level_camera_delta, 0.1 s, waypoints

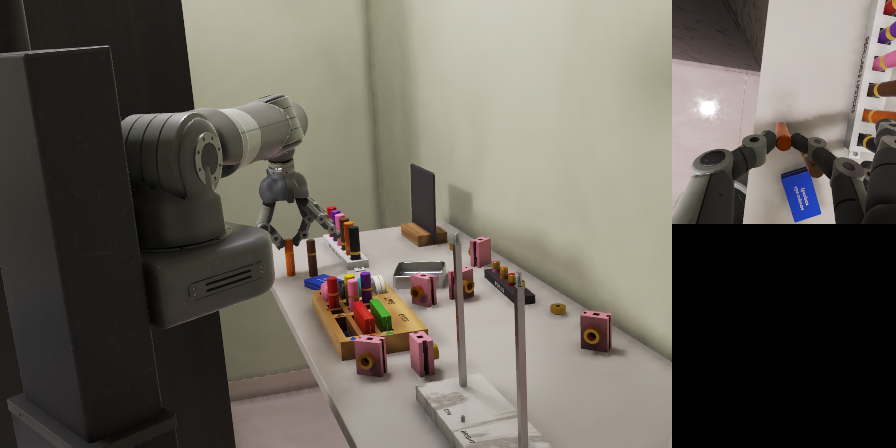R -154 500 1885, -2 98 21, 95 -5 31, 16, tips 0 -21 175, 30 116 165, 0 18 178, -30 113 167. Base. Camera 593, -2 24 97, 100 8 0

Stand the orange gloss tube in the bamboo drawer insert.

R500499500501500500486t500508497i500492505m500486495r500497502 B500500500
